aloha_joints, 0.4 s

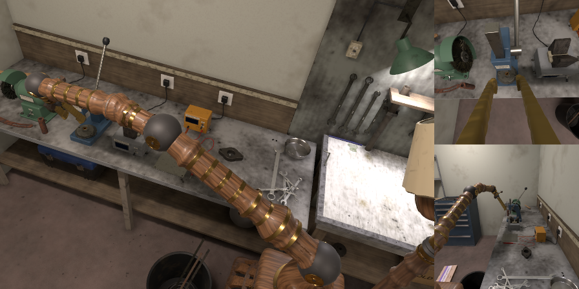R joints 8 61 37 -29 74 82, 1219 -329 200, 7 -48 -87, -99 -10 -3, 60. Camera 329 622 1227, 13 -71 -69, -95 -29 12
[0.148, 1.068, 0.649, -0.505, 1.298, 1.435, 0.43]

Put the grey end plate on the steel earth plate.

[0.160, 1.134, 0.631, -0.519, 1.274, 1.446, 0.43]
